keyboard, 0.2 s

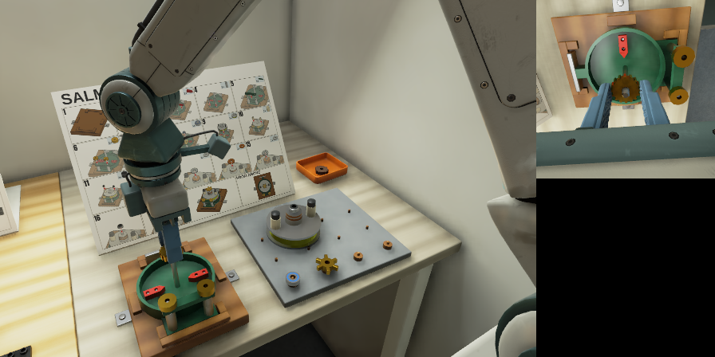R -146 375 414, 0 100 -1, 48 -1 -88, 32. Base. Camera 1268, 0 53 85, 100 1 0

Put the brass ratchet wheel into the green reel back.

> f28 s1 x10
